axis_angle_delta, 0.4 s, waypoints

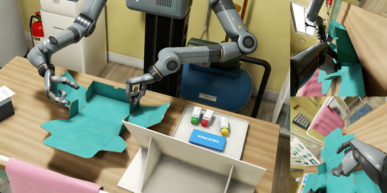R 649 -138 118, -6 97 -24, 92 -4 -39, 37, tips 17 10 124, 27 83 125, 6 44 75, -13 40 67. L 529 65 55, 55 -3 -84, -17 97 -14, 0, tips 11 -39 122, 24 -48 124, 6 -45 63, -14 -43 56. Base. Camera 1553 476 1001, -73 -25 -64, -35 93 3

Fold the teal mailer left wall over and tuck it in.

right position: 1.0 0.1 -0.2; rotation: -0.57 -0.27 -0.78 0.4; gripper: 3.7; thumb: 0.0 0.0 0.0; index: 0.0 0.0 0.0; middle: 0.0 0.0 0.0; ring: 0.0 0.0 0.0
left position: 0.3 0.2 -1.1; rotation: 0.61 0.62 -0.49 0.7; thumb: 0.9 -2.6 -1.1; index: -0.2 2.3 -1.3; middle: 0.0 0.1 0.0; ring: 0.0 0.1 0.0
base: 0.0 0.0 0.0
